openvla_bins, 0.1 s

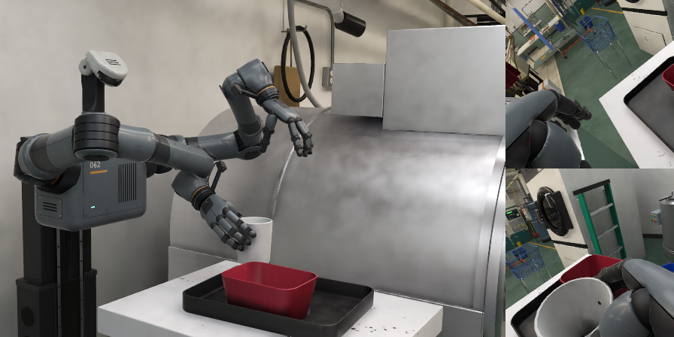R -8 153 1432, 80 60 1, -7 11 -99, 76, tips 16 3 124, 28 97 125, 6 94 125, -17 91 121. L 78 -49 1553, -2 99 12, -83 -9 55, 96, tips 17 13 122, 29 -106 123, 6 -107 125, -18 -107 121. Camera 470, 2 -99 -12

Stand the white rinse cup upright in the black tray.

128 140 129 128 128 128 163 128 128 128 128 128 128 128 128 128 128 128 128 128 128 128 128 128 128 255 128 128 128 128 128 128 128 128 128 128 128 128
